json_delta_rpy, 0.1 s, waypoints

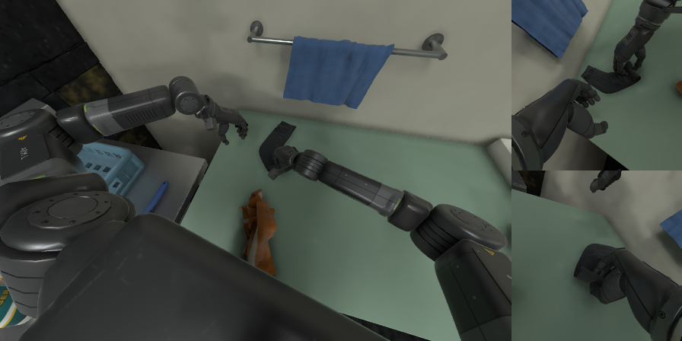R 467 127 16, 11 12 -99, 69 71 16, 17, tips 16 37 121, 21 68 124, 4 71 124, -13 70 122, -27 73 110. L 432 298 132, 0 0 -100, -84 54 0, 46, tips 15 -16 124, 21 -77 125, 4 -77 125, -13 -78 121, -28 -80 109. Base. Head 26 54. Camera 74 34 577, 49 25 -83, 43 -90 -1

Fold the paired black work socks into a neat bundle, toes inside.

{"right": {"position": {"x": 0.9, "y": 2.7, "z": -2.0}, "rotation": {"roll": 0.2, "pitch": -0.1, "yaw": 0.0}, "grip": 0.00, "thumb": {"thumb_x": 1.6, "thumb_y": 15.4, "thumb_z": -6.0}, "index": {"index_x": -1.0, "index_y": -13.0, "index_z": -3.0}, "middle": {"middle_x": 0.0, "middle_y": -9.0, "middle_z": -1.2}, "ring": {"ring_x": 0.0, "ring_y": -6.8, "ring_z": 0.0}, "little": {"little_x": -0.1, "little_y": -6.9, "little_z": 0.0}}, "left": {"position": {"x": -0.4, "y": 0.0, "z": 0.5}, "rotation": {"roll": -0.4, "pitch": -0.3, "yaw": 0.1}, "thumb": {"thumb_x": -0.1, "thumb_y": -0.7, "thumb_z": 0.0}, "index": {"index_x": -0.1, "index_y": 0.7, "index_z": 0.0}, "middle": {"middle_x": 0.1, "middle_y": 1.3, "middle_z": -0.1}, "ring": {"ring_x": 0.1, "ring_y": 0.7, "ring_z": 0.0}, "little": {"little_x": 0.1, "little_y": -0.2, "little_z": 0.0}}, "base": {"forward": -0.1, "left": 0.2, "turn_left": 0.0}, "head": {"pan": -0.2, "tilt": 0.0}}
